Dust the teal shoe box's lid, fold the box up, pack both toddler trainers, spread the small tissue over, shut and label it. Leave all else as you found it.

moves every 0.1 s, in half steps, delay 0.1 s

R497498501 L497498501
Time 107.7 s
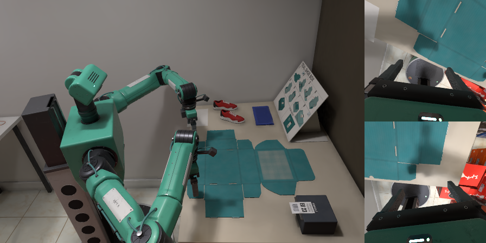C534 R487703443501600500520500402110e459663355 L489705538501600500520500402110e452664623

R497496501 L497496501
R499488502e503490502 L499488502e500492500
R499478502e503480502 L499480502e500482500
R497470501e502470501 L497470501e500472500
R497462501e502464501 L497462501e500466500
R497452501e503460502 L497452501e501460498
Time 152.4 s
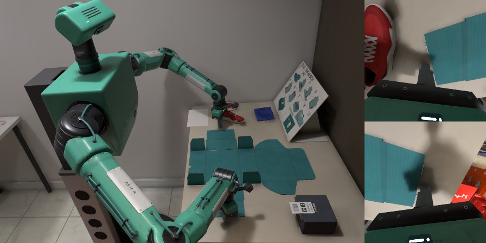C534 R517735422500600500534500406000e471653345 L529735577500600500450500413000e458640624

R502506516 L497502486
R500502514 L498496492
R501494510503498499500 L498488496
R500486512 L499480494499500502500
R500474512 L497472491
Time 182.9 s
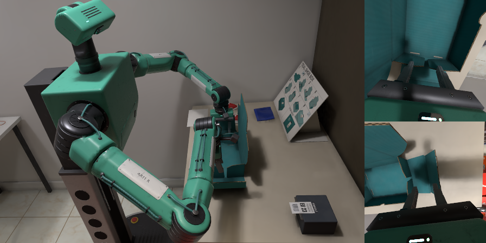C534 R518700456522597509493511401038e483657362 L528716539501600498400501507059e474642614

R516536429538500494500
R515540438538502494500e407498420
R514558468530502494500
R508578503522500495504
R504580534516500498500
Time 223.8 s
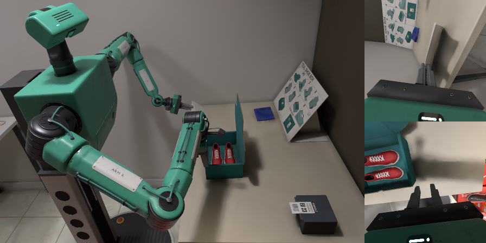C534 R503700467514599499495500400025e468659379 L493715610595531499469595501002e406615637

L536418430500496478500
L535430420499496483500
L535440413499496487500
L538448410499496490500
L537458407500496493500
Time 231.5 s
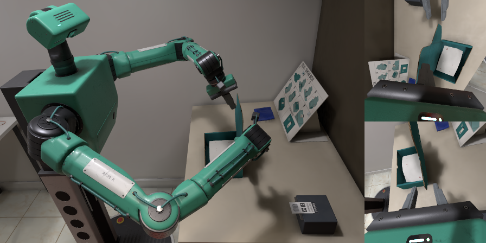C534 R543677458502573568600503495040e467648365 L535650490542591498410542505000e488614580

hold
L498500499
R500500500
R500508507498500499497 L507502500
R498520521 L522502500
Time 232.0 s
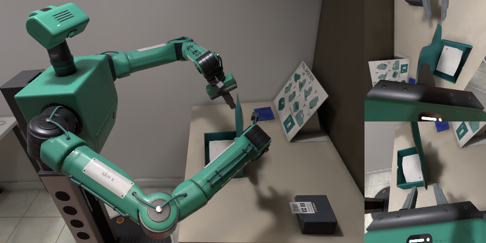C534 R543677458502573569600502495040e467648365 L535649490543590498410543505000e488614580

R499530531498500499497 L533504498
R500534533 L537506498
R500534533e510510528 L535508497
R498534532 L535510497
R497524527498500499481 L530514498
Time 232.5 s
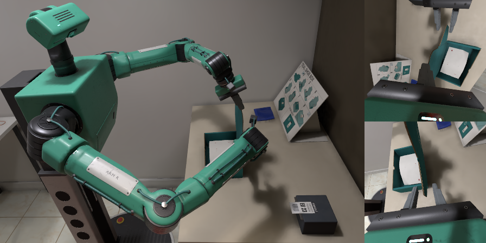C534 R544686466502573568600502495036e468651371 L545652490542591498410542505000e489615578

R497514515 L523522498
R498502506499500497483 L513530499e503510492
R496500502 L507536497499498502500
R496500502 L503528499
hold
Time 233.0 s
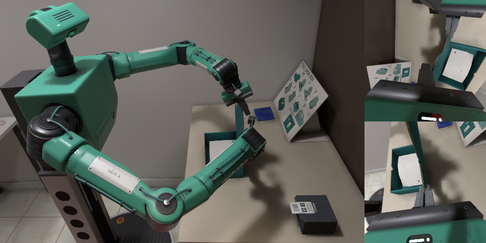C534 R543689469503574567600500495002e469652373 L550659489542591498409542504000e490618576

hold
hold
hold
L483498501
L468498501
L462498504
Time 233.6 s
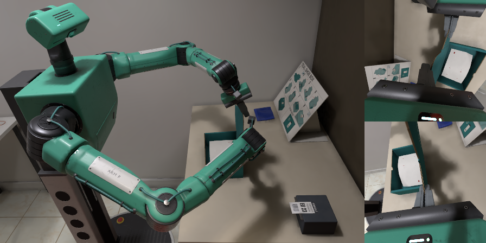C534 R543689469503574567600500495002e469652373 L548660489542591498409542504000e489619576

L460498503
L458500501
L458504501
L456512502
R499500497501504503500 L451522501
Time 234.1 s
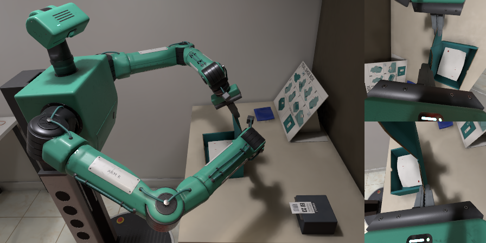C534 R543689470503574567600499496002e469652373 L538661490542591498409542504000e488620580

L450534503
L455546504
L465556503
L477564502e495526504
L494570501
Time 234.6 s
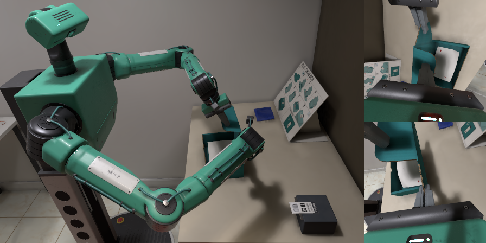C534 R543689470504574567600499496002e469653373 L529672490543590498410543504000e486626583

L510574499
L530570498
L540560497
L527538499
L510516499
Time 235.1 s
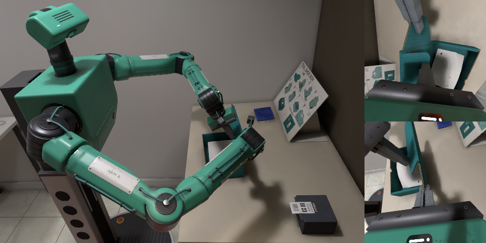C534 R543689470504574567600500495002e469653373 L535688490542591498409542504000e485633581

hold
hold
L500502500
L493502503
L463500524
L430498548
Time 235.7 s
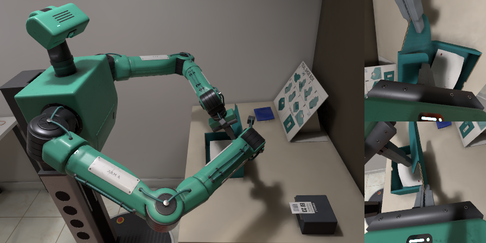C534 R543689469504574567600500494002e469653373 L535689490542591498409542504000e485634581

L419494569497502505500e456492579
L431492579491502511500e444484590
L460488586485502519500
L487486589480504527500
L500482591477506531500
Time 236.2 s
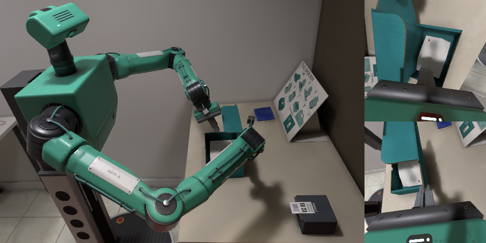C534 R543689469504574567600500494002e469653373 L519688505537592493407538504000e472631601

L505482591476506530500
L503484590476506530500
L504484589476504530510
L513482590474504526509
L520480590470504521524
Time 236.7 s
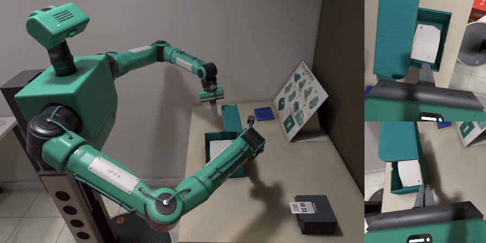C534 R543689469504574567600500494002e469653373 L520684533508595470401510503001e454627619

L529478586465504513500
L542476582464502507517
L555480569465500503500e501506498
L571484552468500501500e526512482
L588490519477500499500e561520459
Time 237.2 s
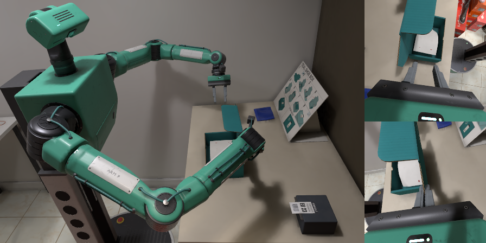C534 R543689470504574567600500494002e469653373 L530679555496581442400499505040e446627624

L590496490486500500500
L560498482
hold
hold
L496496499500498500500
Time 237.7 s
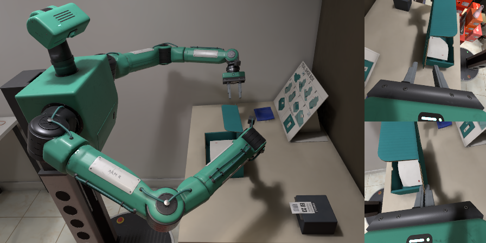C534 R543689469503574568600500495002e469653373 L547678557496573432400499505040e457630616

hold
L498498496500500500500
L498498496
L498500496
L498512484
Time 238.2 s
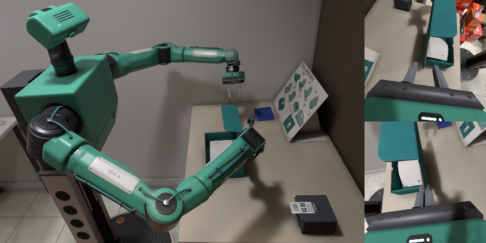C534 R543689470504574567600500495002e469653373 L547678557496573432400500505040e457631616

L497526472501500498497
L495532463
L495532463500500500497
L497530465
L496530469500500500482
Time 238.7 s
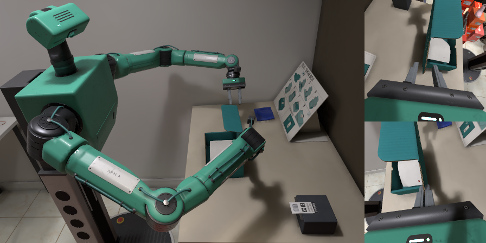C534 R543689470504574567600500495002e469653373 L546684551497573432400500505036e459634614

L497520479
L496506488501500498483
L497500493
L498500496
hold
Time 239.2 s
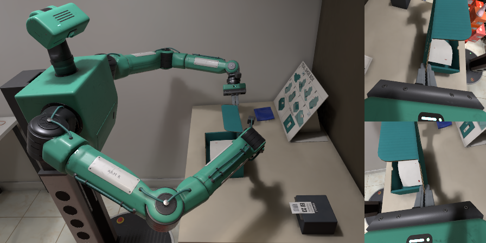C534 R543689469504574567600500494002e469653373 L546689546497573432400500505002e459636612

L499500494
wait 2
R497500501500508500500 L493500496500490500500
R493500503500518500500 L489500495500480500500
R491500503500524500500 L487500494500476500500e477492521
R489500505500524500500 L487500494500476500500e478490519
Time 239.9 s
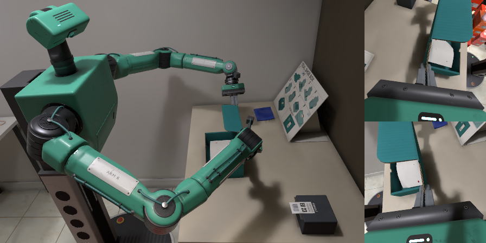C534 R543689469509574567599500486002e468653372 L545689546504573432400500495002e457636615

R489502505500528500500 L487502494500474500500
R488502507500534500500 L486502493500468500500
R486502507500536500500 L484502492502466501500
R486502507500536500500 L484502492502464501500
R487502508499534502500 L485502490501466503500
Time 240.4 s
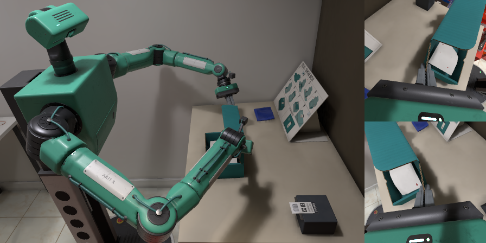C534 R540689470529574561591499459002e464654366 L543689546523573435405501468002e448633621

R489502510499532502500e501504503 L485502490501468503500
R489502510499530502500e502506508 L486502488502470501500
R491502511499530502500e501512513 L486502488502470501500
R490502512499530502500e502516518 L486504488501470503500
R490502512500530500500e503518521 L486504488501470503500
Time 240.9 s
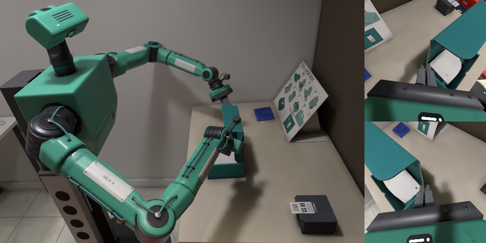C534 R538689472545573551575499434002e463656365 L540689544541573445419501441002e442629626

R490504512500530500500 L486504488500470500500
R490504512501530498500 L484506487500470500500
R488504514499530497500 L484506487500472500500
R488504514499530497500 L484506487500472500500
R488504514501530496500 L484506487500472500500
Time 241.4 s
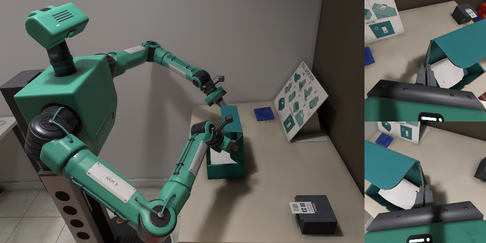C534 R535689474560572535552498415002e462662371 L537689542557571459440502420002e439628627

R490504512501528496500 L483508486499470497500
R488504514502528494500 L483508486498472496500
R487504513503526492500 L483510486498474496500e508522491
R487506513502524489500 L485510486497476493500e511520490
R488506511502522489500 L485510486497476493500e510528488
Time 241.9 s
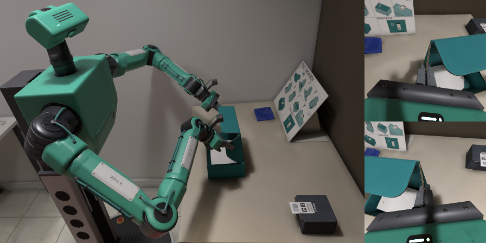C534 R532690477573566518527496404002e461670380 L534690540572565475464504407002e439634626

R487506513504524491500 L485510486497476493500e512532486
R487506513504524491500 L485510486497476493500
R487506513504524491500e498518539 L485512486496476492500
R488506511504522491500 L485512486494478494500
R488506511504524491500 L487510484493478493500
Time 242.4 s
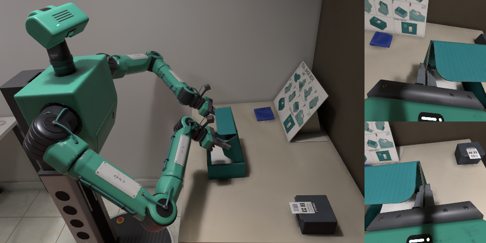C534 R529692480582557501503498400002e459676390 L531691538582556491488502401002e441642623

R488506511505522489500 L485512486494480491500
R485510509503512485500 L485514490496488488500
R481512504498500482500 L481518492498498484500
R479514503497496479500 L479520496499504483500
R480514501497496479500 L479520496500506481500
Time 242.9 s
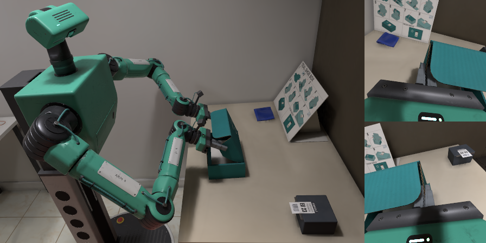C534 R526695481589544492491501400002e456682396 L527694536590543500501498400002e440651619

R482516502497496479500e492508490 L479522498500504481500
R482516502497496479500e494504491 L481522497500504481500
R482516502496496481500 L481522497500504481500
R484516502496496481500 L481522497500504481500
R484518502497496479500 L482524498502504479500
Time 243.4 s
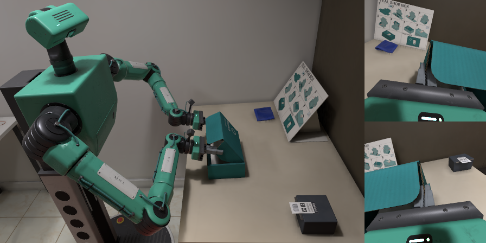C534 R521699481597523493492501400002e453684394 L523698537597522497497499400002e434657619

R484520502497496479500 L482526498502504479500
R486520503496496476500 L483526496502502479500e494526487
R486520503497496479500 L485526497500502481500e497524486
R491512503497496486500 L489518498500502488500e498514492
hold
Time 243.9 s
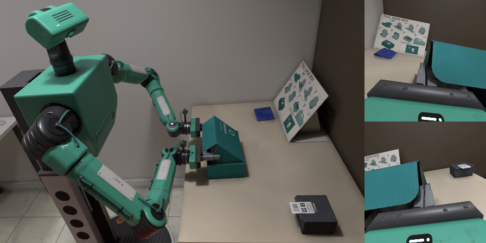C534 R518705481600502494494500400002e449688393 L520704537600500495495500400002e431664617

L495504497
hold
R498498503499498502510
R498498503499498502509
R497496501499500502510
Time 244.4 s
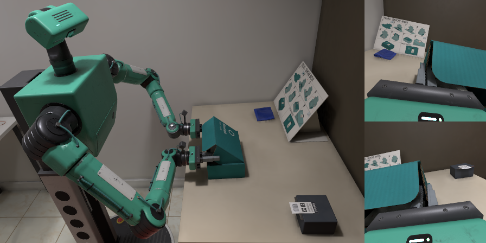C534 R518705482600501495495499400012e449688394 L520704537600499496496500400002e431664616

R497496498
R487498498
R452496497499498502500e489508491
R418492494496498507500e480512482
R431486481486498515500e487502472
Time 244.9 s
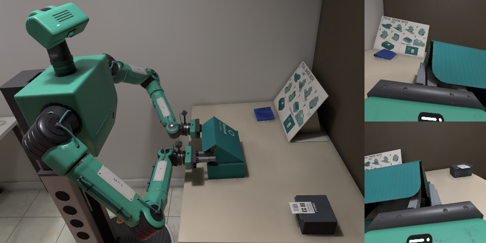C534 R511705482600503496496498400022e448689393 L520704537600499495495500400002e431664616

R466482468477498523500e501486465
R486478462472496527500e512476463
R491478466472496527500e516474468
R497474479472494527500
R503466492474492528500
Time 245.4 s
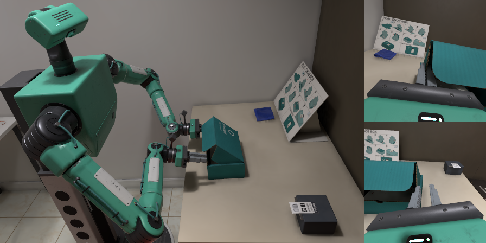C534 R504700474597524496502476403022e448685384 L520704537600499495495500400002e431664616

R507462500476488530500
R508460505476488530500
R511460509477488528500
R511460509477488528500e544460517
R511460509477488528500e546456518
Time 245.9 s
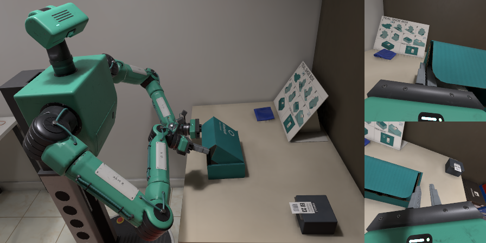C534 R506690476587548498521458412022e456677384 L520704537600499495495500400002e431664616

R511462509477486528506
R510470514480484530500
R510480518483482530515
R509490523487478527500
R507496526490474527510
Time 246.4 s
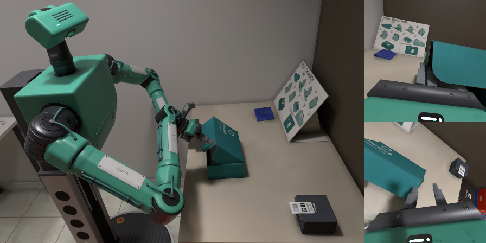C534 R509682480572569499546451426038e466667390 L520704537600499495495500400002e431664616

R507500526491474528500
R509500527491474528510
R507500529490474529500
R509500527490474529510
R507500529491474528500
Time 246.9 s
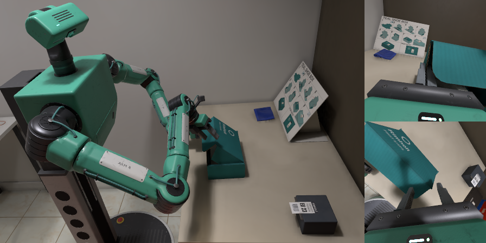C534 R512683488551586506573461444067e471662395 L520704537600499495495500400002e431664616

R507500526491474528509
R507498526491474528500
R509500527491476528510
R507500529491476528500
R507500529491474528510
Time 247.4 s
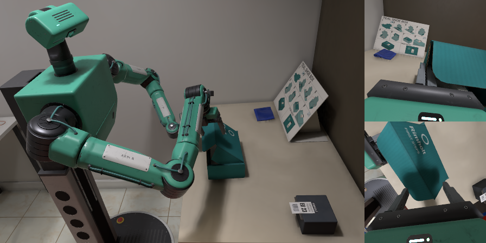C534 R514683496525597508592479467087e476656404 L520704537600499495495500400002e431664616

R509498527490474527500
R507498526490474527510
R507500526491474528500e515462558
R508500524492476526500e516448551
R505498515495486516500e511460534
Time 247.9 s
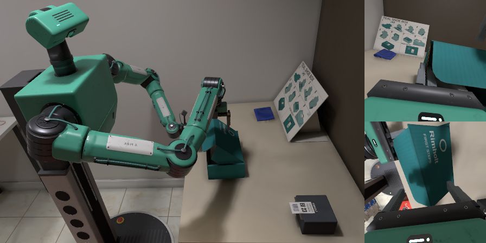C534 R517684503497600501600503491107e479648418 L520704537600499495495500400002e431664616

hold
hold
hold
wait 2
R498498499
R497496501
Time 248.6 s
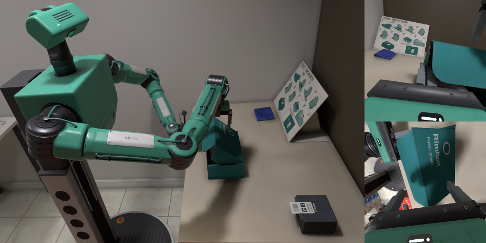C534 R517684505493600499600507495107e481643422 L520704537600499495495500400002e431664616

hold
R498498499
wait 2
R496520495500500500494
R494540494500500500488
R494550494
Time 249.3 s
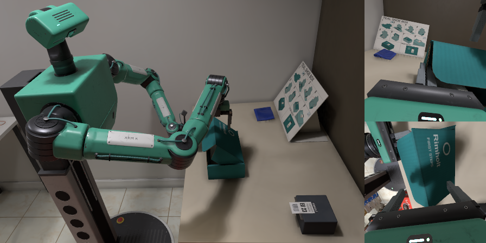C534 R517685505493600499600507495104e481644422 L520704537600499495495500400002e431664616

R496546495503500499487
R496528495502498497500
R498510496502498494487
R499500497500500493500
L497504498499500504510
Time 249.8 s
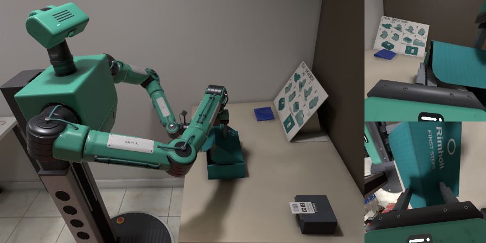C534 R516694504495600500600505496069e479649420 L520704537600499495495500400002e431664616

R499500497499500497500 L495504497499500504508
L495502497501500506518
L497496498
L489496498
L458498499
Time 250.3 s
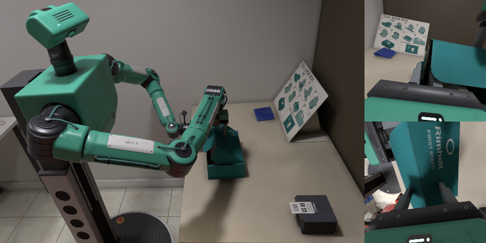C534 R517695504497600500600503496069e479649420 L519705536600501496496500400021e431664616

L426498504
L416492519509502504500
L428488534518502509500
L445486543523502513500
R498500499499500497493 L461488544523502515500
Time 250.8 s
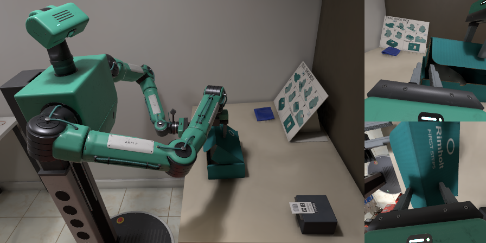C534 R517695504497600500600503496069e479649420 L503704540600506495494506400020e423659622

R501504498500500486500 L479490529517500511500
R501508498500500474495
R501510498499500473500 L498498499
R499510497498500477496
R501508498499500480500
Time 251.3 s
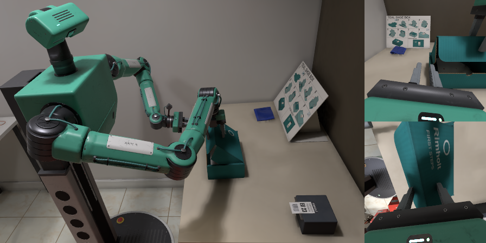C534 R517696504510600500599490496058e479650417 L498702547599514496493517402020e420651627

R501508498499500480496
R501508498500500478500
R499510497500500478496
R499510497499500480500
R498510496500500478497
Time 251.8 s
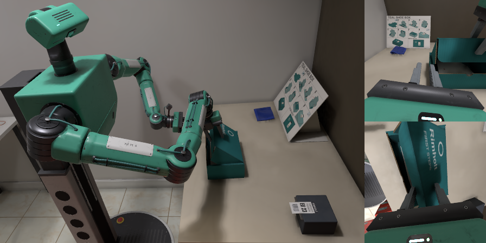C534 R518698504531595499595469496047e478651415 L498702547599514496493517402020e420651627

R497516498499500473500e500502493 L498498499
R492522497498500470500 Le509494501
R489524498499500473500
R487524498499500480504
R487524498498500484500
